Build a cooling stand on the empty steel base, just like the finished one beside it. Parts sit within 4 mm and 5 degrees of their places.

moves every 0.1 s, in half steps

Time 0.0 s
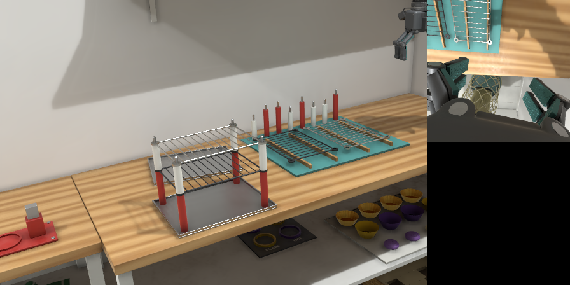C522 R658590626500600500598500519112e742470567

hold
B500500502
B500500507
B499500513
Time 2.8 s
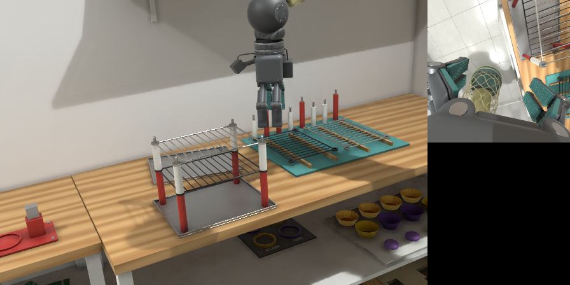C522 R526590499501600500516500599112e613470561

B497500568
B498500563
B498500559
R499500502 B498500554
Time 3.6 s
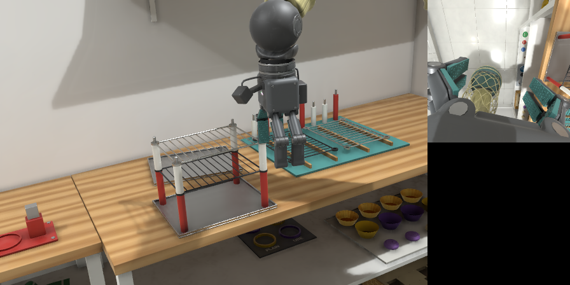C522 R524589450500600500485500599112e587470534

R501500503 B499500524
B499500517
R501500503 B499500510
B501500504
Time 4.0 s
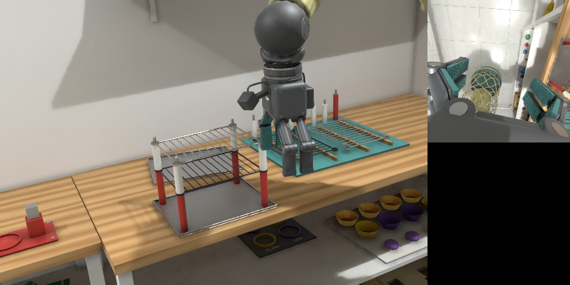C522 R525590443500600500480500598112e584470528

B506500501
B515500499
B525500499
B535500498
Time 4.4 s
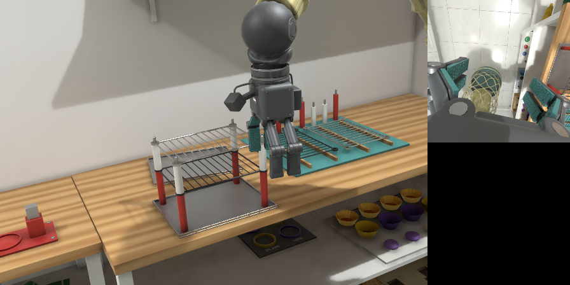C522 R518589441500600500480500598112e577470527

B544500498
B551500498
B557500499
B561500499
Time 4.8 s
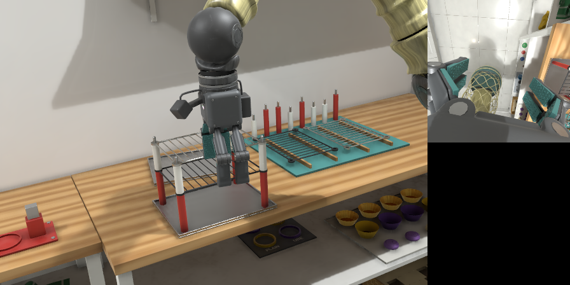C522 R495589437500600500480500598112e556470523

B563500499
B565500500
B564500500
B562500500
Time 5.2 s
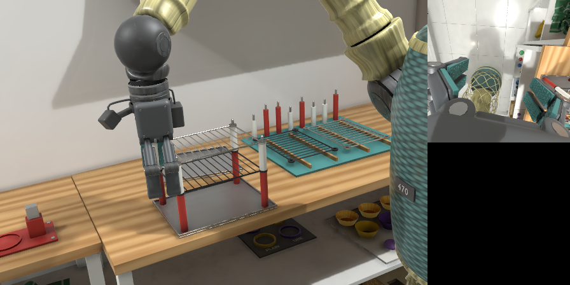C522 R467590431500600500480500598112e529470517

B558500500
B552500500
B544500500
B535500500
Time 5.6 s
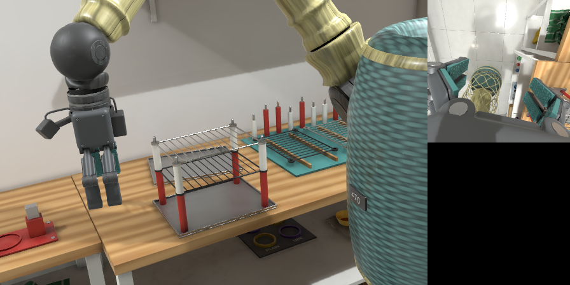C522 R446590427501600500480500598112e507470513

B526500500
B516500500
B506500499
B501500495
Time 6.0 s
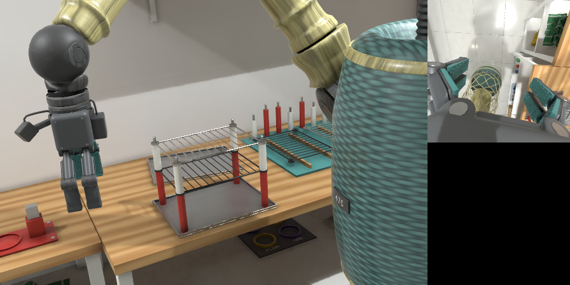C522 R440590427501600500481500598112e499470512

B500500488
B500500480
B499500471
R501500503 B499500462
